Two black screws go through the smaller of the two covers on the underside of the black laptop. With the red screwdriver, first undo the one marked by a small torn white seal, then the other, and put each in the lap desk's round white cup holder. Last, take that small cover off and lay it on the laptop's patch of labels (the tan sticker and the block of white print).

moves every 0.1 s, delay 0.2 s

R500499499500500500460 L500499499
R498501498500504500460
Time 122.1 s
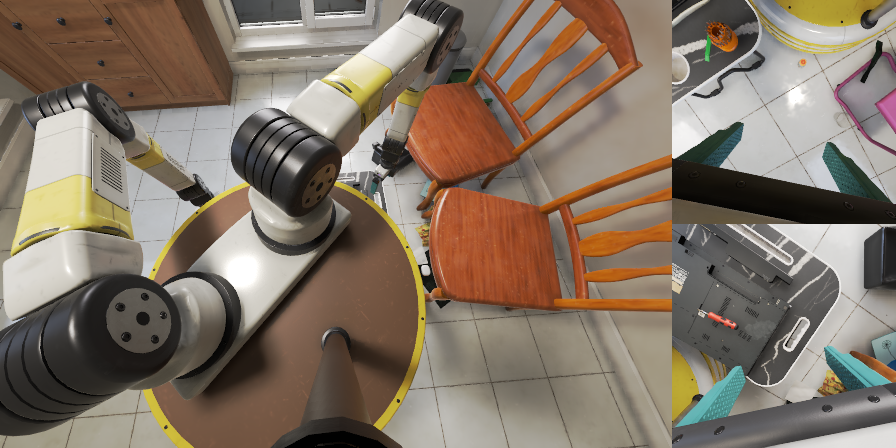C569 R552725389500600500565500576110e545569379 L379730349500600500435500424110e388576332

R495504497500510500460
R489510494500521500500
R484516492500533500460
R480520490500541500474
R478521489501545500500
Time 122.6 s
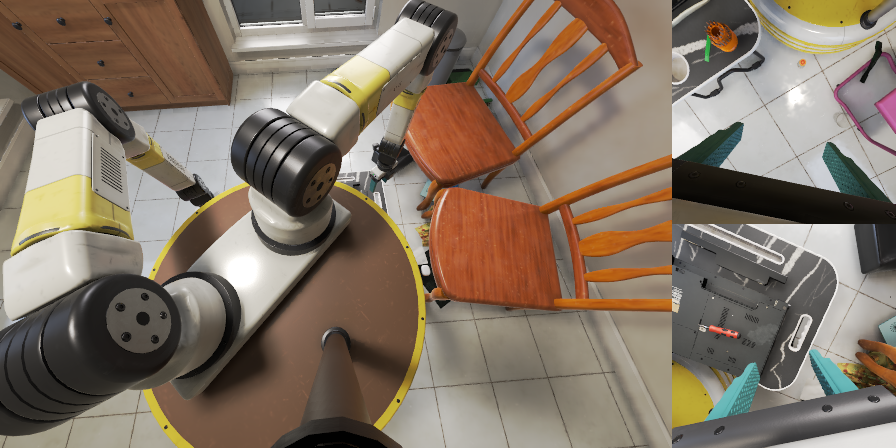C569 R548728388500600500581500559060e543571380 L379730349500600500435500424110e388576332

R477522488501546500500
R477523489500547500500
R476522489500547500500
R477522489500546500500
R477522489500546500500e508527487
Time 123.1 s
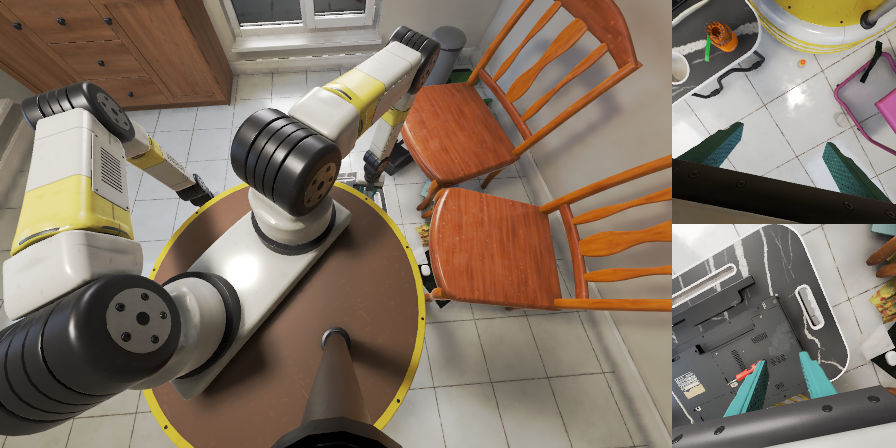C569 R536741382500600500597500476044e541583381 L379730349500600500435500424110e388576332

R477523488501547500500e513529481
R477522488501545500500e514530478
R478520490500542500500e514531475
R483516492500534500500e512526476
R489510494501523500500e508519482
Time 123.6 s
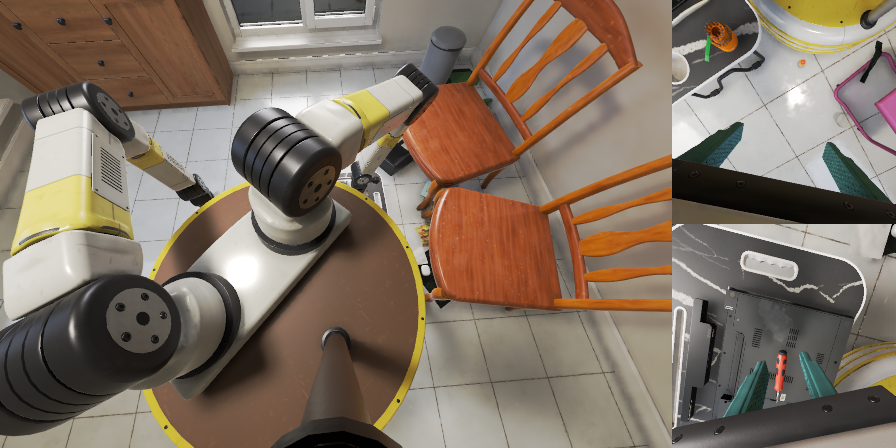C569 R523753376500600500544500410044e545598373 L379730349500600500435500424110e388576332

R494505497501513500500
hold
hold
hold
hold
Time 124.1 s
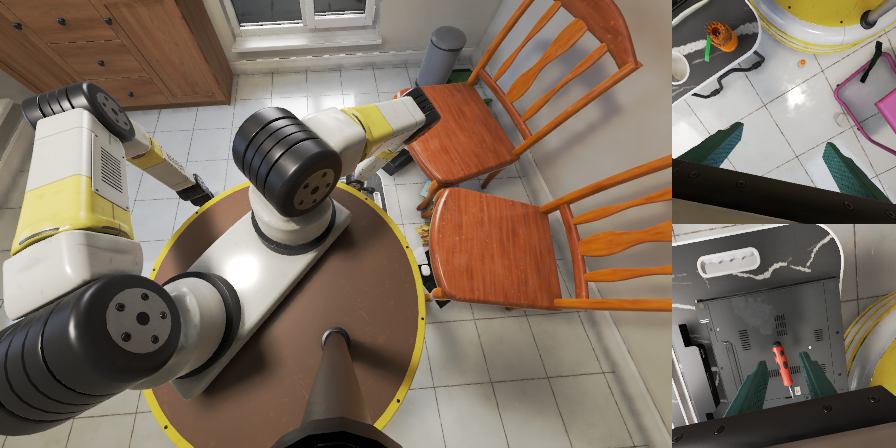C569 R519757374500600500514500401044e548607365 L379730349500600500435500424110e388576332

hold
R500499499
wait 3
R501503500
R501508501500499500500
R500515502500497500500
R500519504500497500492
R501519503500498500500
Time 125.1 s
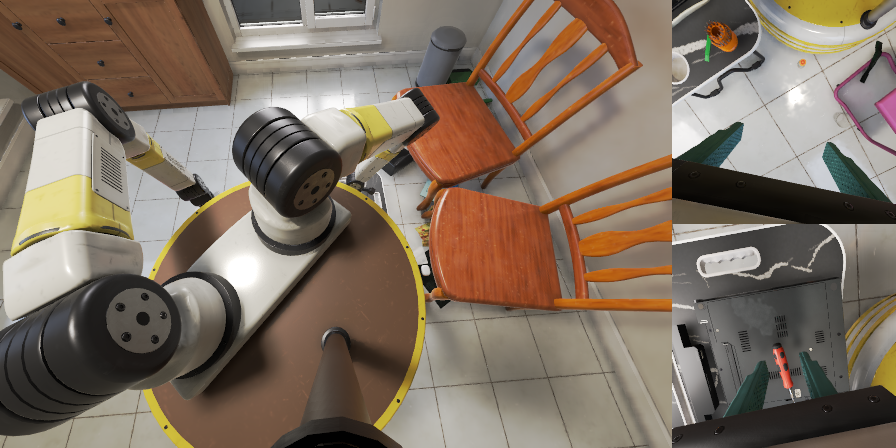C569 R519759375500600500515500401044e547608366 L379730349500600500435500424110e388576333

R501516502501498500500
R501512500
R500507500
hold
R500500499
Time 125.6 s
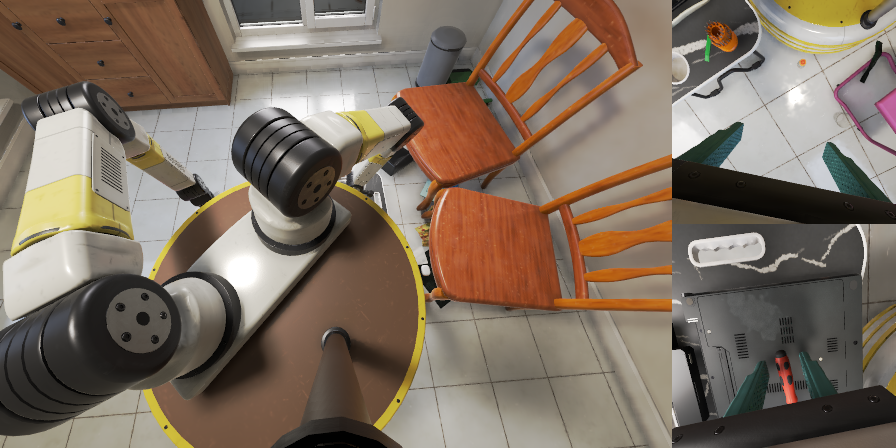C569 R520769376500600500519500402044e541616367 L380730349500600500435500424110e388576332

R500499499500500500460
hold
hold
hold
hold
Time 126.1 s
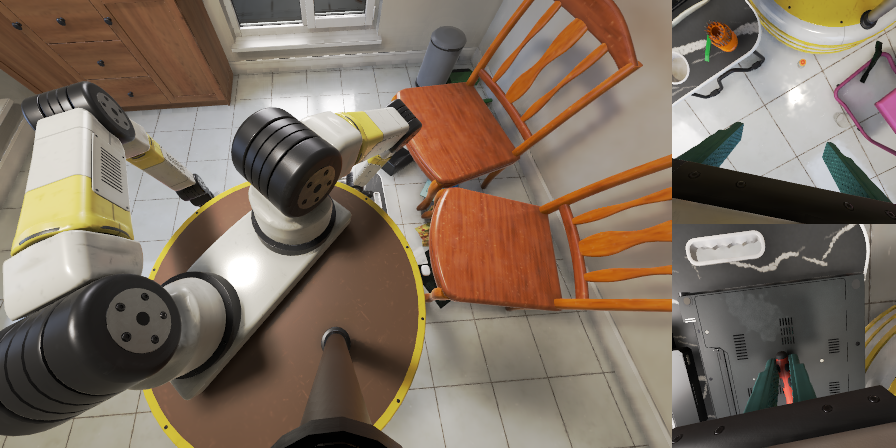C569 R519770376500600500519500402017e540616367 L379730349500600500435500424110e388576332

hold
R500495499 L501494500500500500460
R499490499 L502487500501498499460
R497482500500498501500 L506479502502492497460
R492474501499493502500e506478509 L513475503502485493500
R481466503499485503500e499470519 L523475507502475488500
R470460504499477504500e488464529 L530478510503466484460
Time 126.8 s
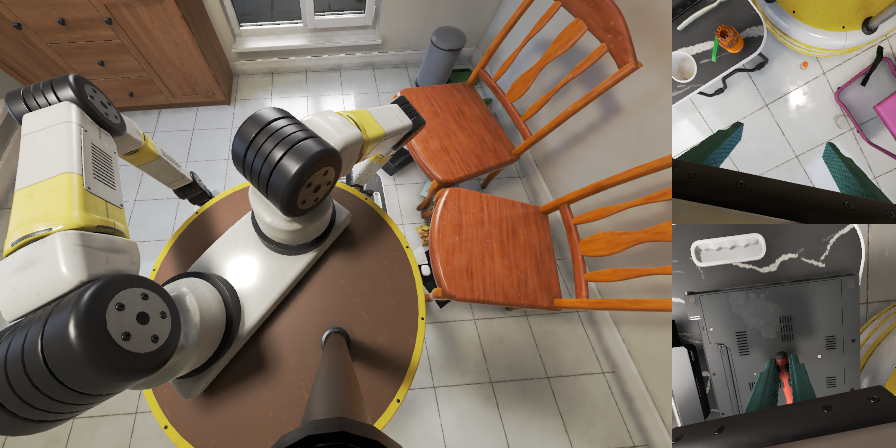C569 R519765376500600500520500402016e543613367 L381725350502600501439502420110e386571332

R463456505499472505500e478459536 L533480512501461481475
R460455505499469506500e470456538 L534480513499460478500
R458455505499467507500e465456536 L536480513497461477500
R457454506499467508500 L535480513494461476500
R458454506501468508500 L536480513491462474500
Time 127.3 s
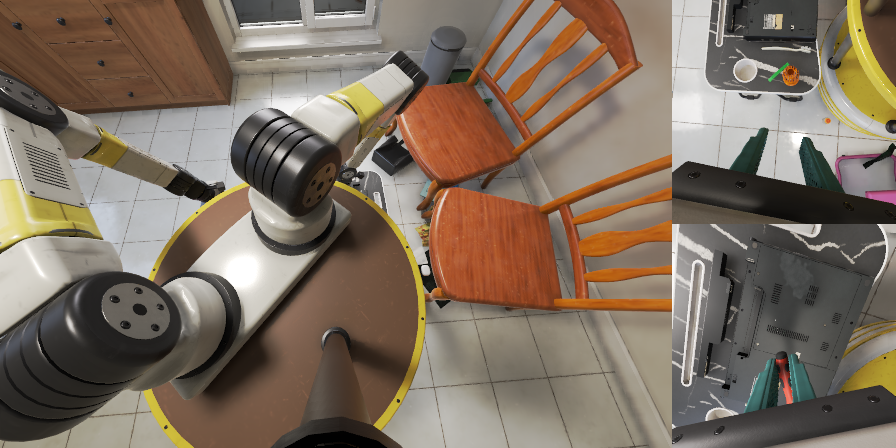C569 R503744379492600498560503420016e537593381 L396713356527595512500512401045e370564321

R457454506502468508500 L536480513490464473500
R457455505502468508500 L536479513488466472500
R458455506503468509500 L535478512485467471500
R458454506504468509500 L534478512482470471500
R458454506504468509500 L535479512481472470500
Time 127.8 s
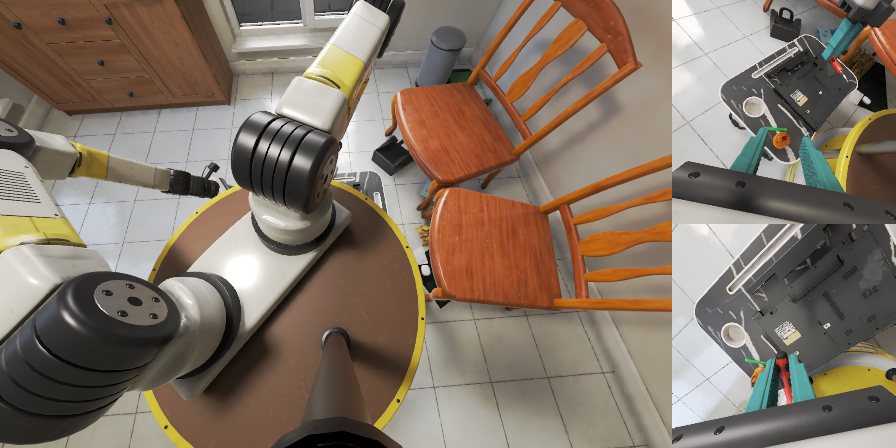C569 R479719383482598492594515470016e518568395 L416702363556579525563479425045e359570311

R459456506505470509500 L534478512480474469500
R462459505505473509500 L533478511478476469500
R472469503504480508500 L532478511478480470500
R482480502503487505500 L529481510479483472500
R492490501502493503500 L521485507484488479500
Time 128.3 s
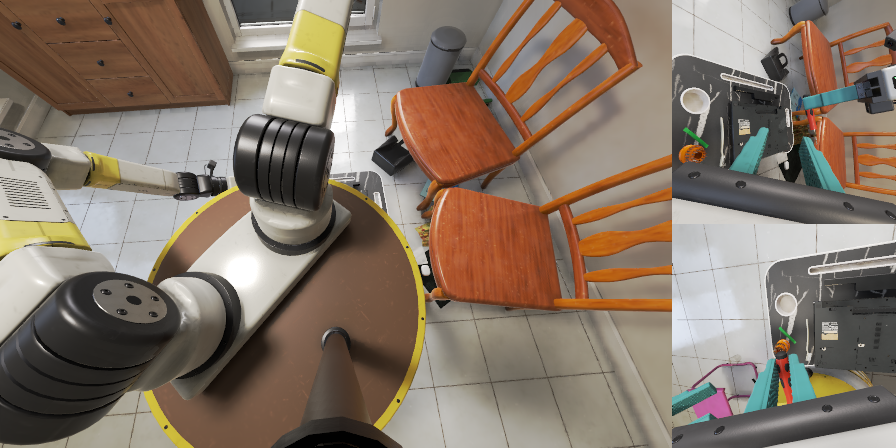C569 R457695387472595487591531527016e502546397 L435691370578552535561423481045e359577311

R497497500500498501500 L514491504490494486500
L512498504495497493500
L515504505
L521507508
R500499499 L525509511501500500489
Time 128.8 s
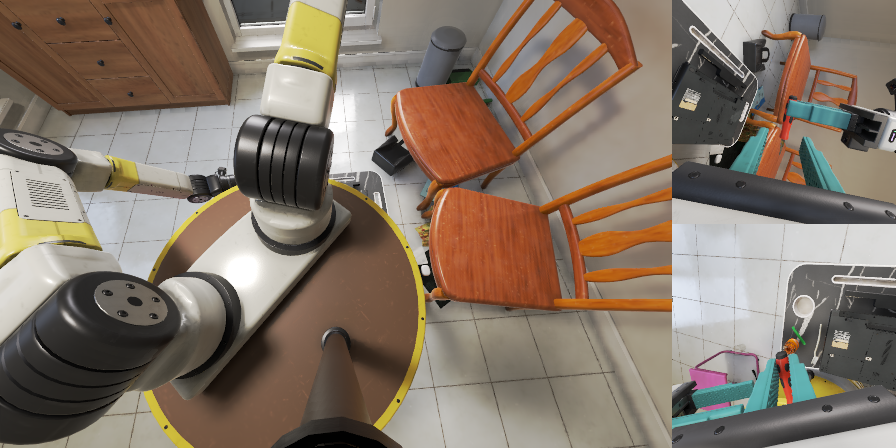C569 R453690388469594485585535539016e500542396 L446685374585535539531406514045e363584313

L523509510
L519507508
L513504506
L509502503500500500466
L504501501
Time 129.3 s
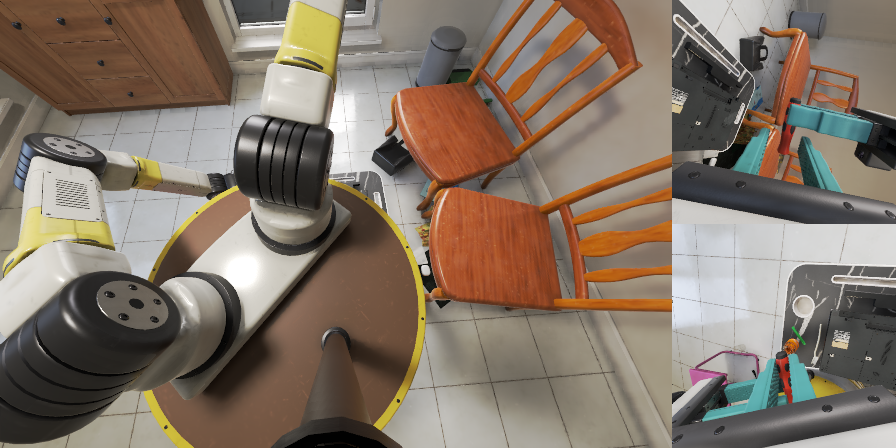C569 R452690388469594486585534539016e500542396 L457689379586534539531406514033e369591317

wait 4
R500499499500500500500
hold
hold
hold
R500499499
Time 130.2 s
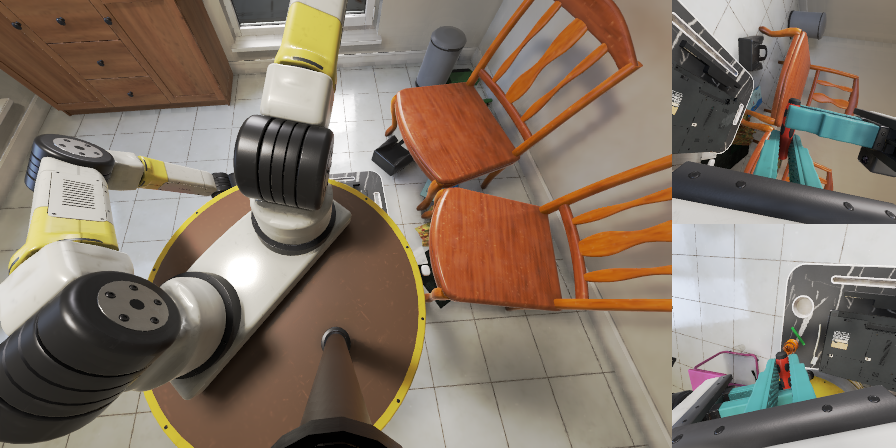C569 R453690388469594486585534539016e499542396 L459690380586534539531406514014e371592318

hold
hold
hold
R500499499500500500522
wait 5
R501497499
R502492500
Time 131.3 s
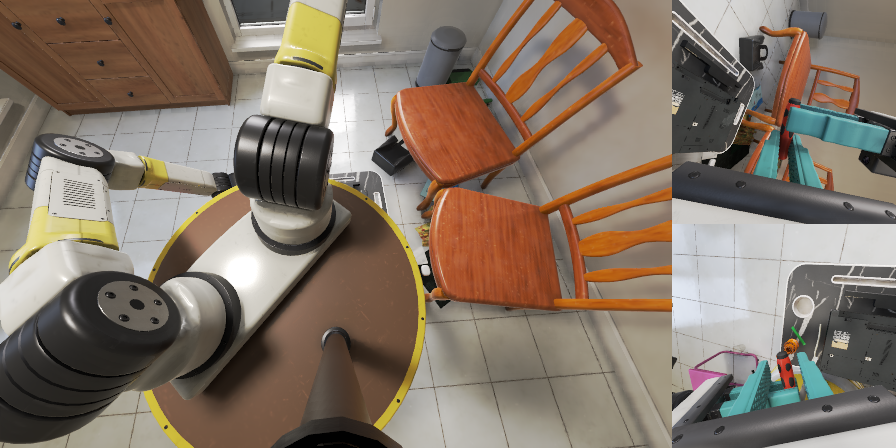C569 R453690388469594486585534539038e499542396 L459690380586534539531406514014e371592318

R504486500 L500499499502501501500
R507481499 L500499499511504505500
R509479497 L500499499521508510500
R509486491 L500499499532513515500
R509494484500500500496 L501499499540516519500
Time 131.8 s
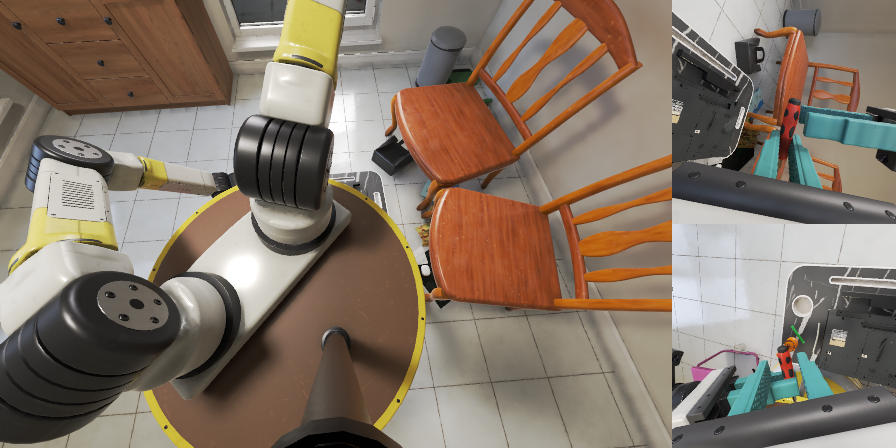C569 R455684388469594486585534539038e500537394 L459690380585534539536407502014e370592318

R508499482 L500500499543517520500
R507501483 L500499499544517520500
R504503488 L500498499544518521500
R501503494 L500499499541517520500
L500499499533513516500
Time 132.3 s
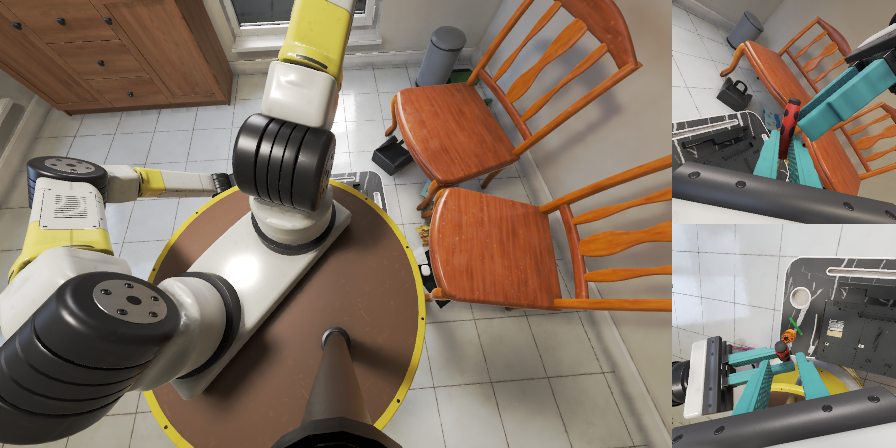C569 R459682380469594486585534539034e506534392 L459690380585534539552452429014e366598312

L500499499524509511500
L500499499513505506500
hold
hold
R500500499500500500466
